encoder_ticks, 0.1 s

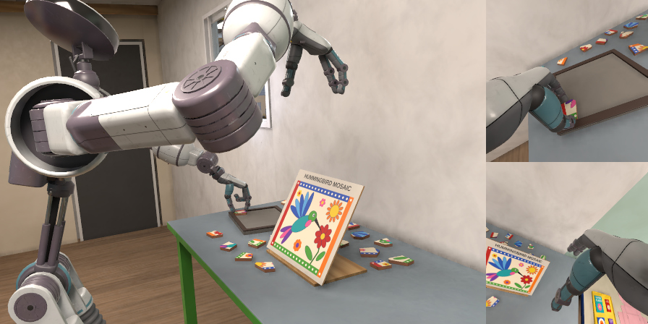R joints 107 54 -56 113 -107 101 -129, 648 -243 546, 0 0 -100, 100 0 0, 119, tips 21 -14 152, 30 130 154, 6 130 155. L joints 59 84 -71 106 62 -29 43, 600 502 44, 2 -20 -98, -100 -7 0, 23, tips 21 -28 153, 22 -89 155, 9 -54 91. Torso joints 531. Base. Camera 221 -1223 538, 23 96 -16, 97 -24 -6
3267,2662,1412,3328,834,3201,579,119,21,-14,152,30,130,154,6,130,155,2723,3009,1242,3253,2754,1719,2535,23,21,-28,153,22,-89,155,9,-54,91,531,0,0,2048

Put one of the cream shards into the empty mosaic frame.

3267,2662,1412,3328,834,3201,579,119,21,-14,152,30,130,154,6,130,155,2727,3014,1246,3259,2762,1713,2531,25,21,-26,153,22,-89,155,9,-54,93,531,0,0,2048
